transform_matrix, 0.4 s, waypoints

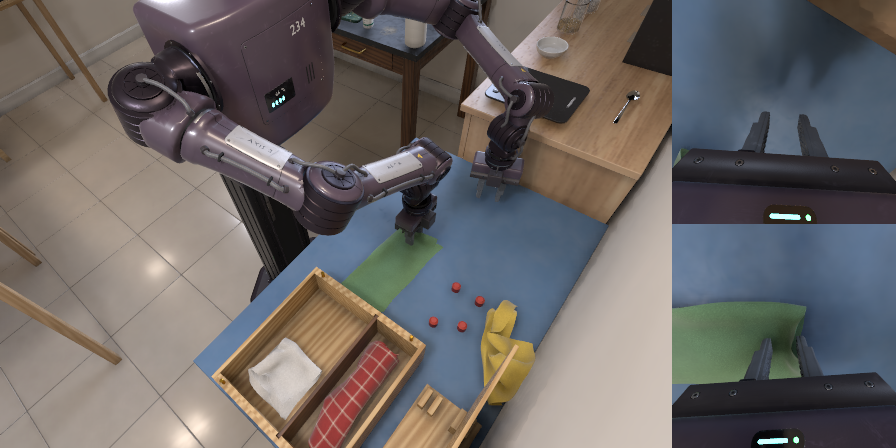R 343 124 20, 0 0 -100, -1 100 0, 30. L 437 316 64, 0 0 -100, 94 35 0, 35. Base. Camera 648 -397 901, -45 39 -80, 75 65 -10
right matrix: -1.000 -0.007 -0.001 0.343 -0.007 1.000 -0.001 0.124 0.001 -0.001 -1.000 0.020; gripper: 0.030
left matrix: -0.347 0.938 -0.002 0.437 0.938 0.347 -0.003 0.316 -0.002 -0.003 -1.000 0.064; gripper: 0.035
base: 0.000 0.000 0.000

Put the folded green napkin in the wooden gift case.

right matrix: -1.000 -0.002 -0.001 0.342 -0.002 1.000 -0.001 0.126 0.001 -0.001 -1.000 0.032
